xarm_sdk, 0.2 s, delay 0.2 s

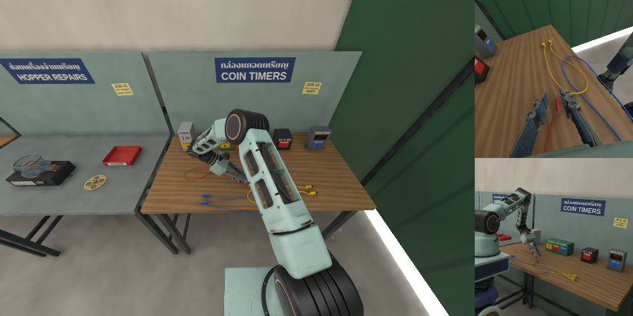R 510 91 65, -8 -76 -64, -99 11 -1, 32. Base. Camera 2 133 706, 71 -1 -70, -2 -100 0
arm.set_servo_cartesian([509.7, 91.2, 64.9, -179.5, -50.2, -96.5])
arm.set_gripper_position(195)
base.move(0.0, 0.0, 0.0)

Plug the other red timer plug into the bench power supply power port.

arm.set_servo_cartesian([508.6, 90.1, 22.9, -180.1, -50.2, -96.0])
